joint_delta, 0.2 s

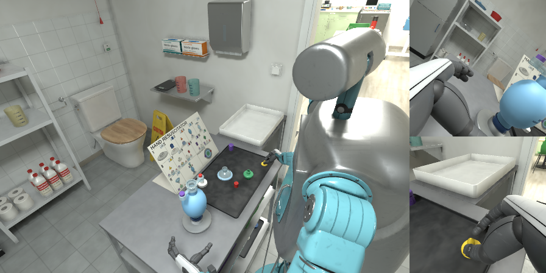R joints -36 12 17 98 -38 -29 133, 242 -497 33, 66 0 -75, 0 -100 0, 9, tips 16 30 124, 16 65 125, 6 44 73. L joints 13 41 -56 76 24 31 97, 421 152 123, 19 -97 -17, -98 -19 0, 96, tips 15 25 115, 21 -119 116, 4 -120 117. Torso joints 423. Base. Camera 147 556 936, 34 -75 -57, -93 -37 -7

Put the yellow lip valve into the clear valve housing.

R514495499480487508505499t499499500i499500500m500500501 L501499499498500501501500t500500500i500500500m500501500 B500500500
